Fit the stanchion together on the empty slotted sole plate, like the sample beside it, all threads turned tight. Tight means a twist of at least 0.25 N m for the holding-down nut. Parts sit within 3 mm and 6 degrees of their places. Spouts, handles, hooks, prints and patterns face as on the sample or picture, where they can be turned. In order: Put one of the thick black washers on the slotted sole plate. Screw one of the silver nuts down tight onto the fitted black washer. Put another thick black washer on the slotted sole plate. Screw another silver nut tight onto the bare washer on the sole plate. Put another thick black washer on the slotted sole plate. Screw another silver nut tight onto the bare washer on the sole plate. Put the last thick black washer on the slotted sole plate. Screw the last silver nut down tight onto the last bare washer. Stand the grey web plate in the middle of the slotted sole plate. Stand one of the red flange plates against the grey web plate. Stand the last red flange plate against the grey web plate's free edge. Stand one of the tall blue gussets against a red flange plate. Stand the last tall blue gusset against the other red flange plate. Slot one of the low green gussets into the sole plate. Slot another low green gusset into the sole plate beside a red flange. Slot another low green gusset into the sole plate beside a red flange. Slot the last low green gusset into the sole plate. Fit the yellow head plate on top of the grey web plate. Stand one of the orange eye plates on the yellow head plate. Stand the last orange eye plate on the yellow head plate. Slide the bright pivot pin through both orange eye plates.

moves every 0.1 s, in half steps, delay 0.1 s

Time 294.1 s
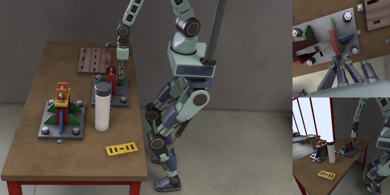C534 R490749668501600501492499600009e526599668

hold
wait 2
R493504500
R486510500
R488512500
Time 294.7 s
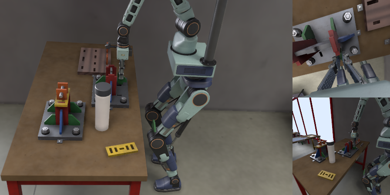C534 R489749668501600501492499600009e525599668

R496510500
R500510500
R501514498
R500516500
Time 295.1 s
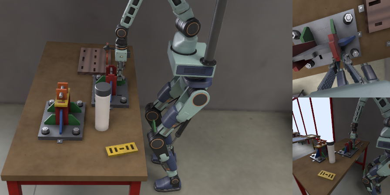C534 R488752668501600501492499600009e522601667

R500514500
hold
R500502500
hold
